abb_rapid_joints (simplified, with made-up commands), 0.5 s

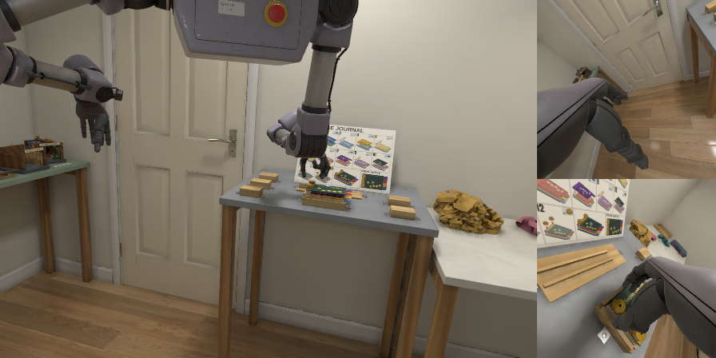R joints 7 0 86 -37 -97 95, 422 -382 99, 1 0 -100, -15 -99 0, 53, tips 15 13 124, 24 81 125, 5 81 126, -11 40 66, -27 38 59. L joints -49 55 142 4 -55 53, 291 342 216, 0 0 -100, -100 0 0, 96, tips 15 12 123, 26 -105 124, 5 -106 125, -16 -106 122, -40 -102 103. Torso joints 757. Base. Camera -815 146 400, 93 -26 -24, -26 -96 7
T_ROB_R: MoveAbsJ [7.1,0.4,85.6,-36.7,-96.8,95.4], v10, fine, tool0;
T_ROB_R: g_MoveTo 53.1;
T_ROB_R: Set_thumb [14.9,13.2,124.3];
T_ROB_R: Set_index [23.6,81.2,125.0];
T_ROB_R: Set_middle [5.0,81.4,125.5];
T_ROB_R: Set_ring [-11.3,40.1,66.0];
T_ROB_R: Set_little [-27.1,37.9,59.1];
T_ROB_L: MoveAbsJ [-49.3,54.9,142.3,3.7,-54.5,52.7], v10, fine, tool0;
T_ROB_L: g_MoveTo 96.0;
T_ROB_L: Set_thumb [15.0,12.0,123.1];
T_ROB_L: Set_index [25.9,-105.4,124.4];
T_ROB_L: Set_middle [5.0,-106.2,125.3];
T_ROB_L: Set_ring [-16.1,-106.3,121.7];
T_ROB_L: Set_little [-39.7,-102.0,103.2];
Set_torso [757.2];
Set_base [0.0,0.0,0.0];

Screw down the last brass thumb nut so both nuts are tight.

T_ROB_R: MoveAbsJ [2.7,-1.7,102.2,-40.4,-106.4,87.4], v150, fine, tool0;
T_ROB_R: g_MoveTo 70.0;
T_ROB_R: Set_thumb [14.9,4.1,124.3];
T_ROB_R: Set_index [24.4,89.4,125.0];
T_ROB_R: Set_middle [5.0,89.6,125.6];
T_ROB_R: Set_ring [-11.4,40.4,65.9];
T_ROB_R: Set_little [-27.3,37.8,58.5];
Set_base [0.1,0.0,0.0];
